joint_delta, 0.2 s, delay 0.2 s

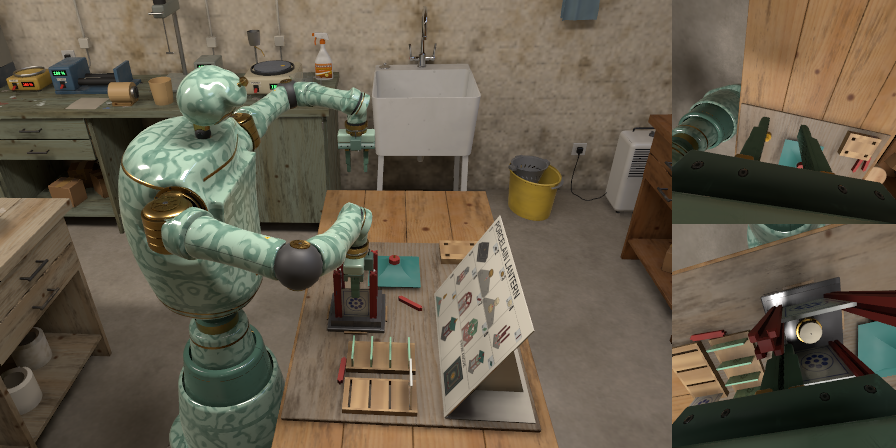R joints 95 24 -104 105 113 -92 106, 423 -69 946, 0 -1 -100, -6 100 -1, 3. L joints 109 81 -95 120 134 -117 -8, 374 388 1068, 0 0 -100, 100 7 0, 40. Torso joints 354. Base. Camera 581 -1159 1839, -15 83 -53, 99 15 -4

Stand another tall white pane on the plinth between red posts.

R502500500501502499502519 L500500500500501499500500
